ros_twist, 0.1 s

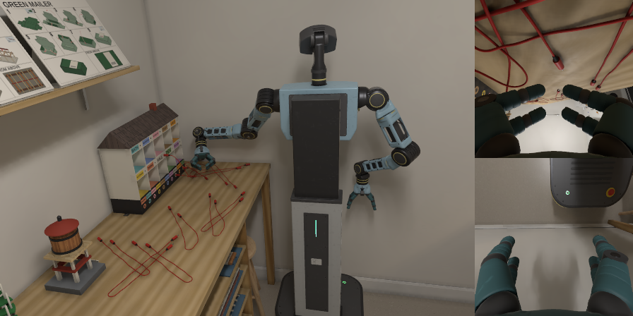R 265 -199 658, 0 0 -100, 0 100 0, 112, tips 19 -66 131, 19 66 131, -19 66 131, -19 -66 131. L 120 611 898, -67 -26 -69, 36 -93 0, 20, tips 19 18 109, 19 -18 110, -19 -19 109, -19 19 109. Base. Camera -1611 -127 1681, 89 28 -36, 27 -96 -8

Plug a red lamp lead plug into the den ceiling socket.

right_twist: {linear: {x: 0.000, y: 0.000, z: 0.000}, angular: {x: 0.00, y: 0.00, z: 0.00}}
right_gripper: {position: 0.112}
right_thumb: {thumb_x: 0.000, thumb_y: 0.000, thumb_z: 0.000}
right_index: {index_x: 0.000, index_y: 0.000, index_z: 0.000}
right_middle: {middle_x: 0.000, middle_y: 0.000, middle_z: 0.000}
right_ring: {ring_x: 0.000, ring_y: 0.000, ring_z: 0.000}
left_twist: {linear: {x: -0.007, y: -0.009, z: -0.105}, angular: {x: 0.00, y: 0.00, z: 0.00}}
left_gripper: {position: 0.021}
left_thumb: {thumb_x: 0.000, thumb_y: 0.000, thumb_z: 0.000}
left_index: {index_x: 0.000, index_y: 0.000, index_z: 0.000}
left_middle: {middle_x: 0.000, middle_y: 0.000, middle_z: 0.000}
left_ring: {ring_x: 0.000, ring_y: 0.000, ring_z: 0.000}
cmd_vel: {linear: {x: 0.000, y: 0.000}, angular: {z: 0.00}}
